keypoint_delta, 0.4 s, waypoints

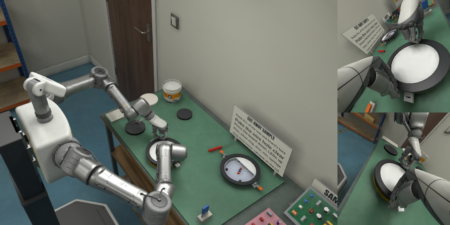R 5 1350 1118, 0 100 0, -24 0 97, 0, tips 19 45 122, 20 57 122, 7 47 75, -11 44 68. L -47 1350 1305, 1 100 0, -96 1 27, 0, tips 18 -43 121, 21 -56 122, 7 -47 74, -11 -44 66. Base. Camera 1402, 0 66 75, 100 0 0

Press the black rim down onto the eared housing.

R501507498500501499500501499t501508497i502491497m500500495r500501495 L499508501498499501498499501t502493498i501508497m500500497r500499498 B500500500
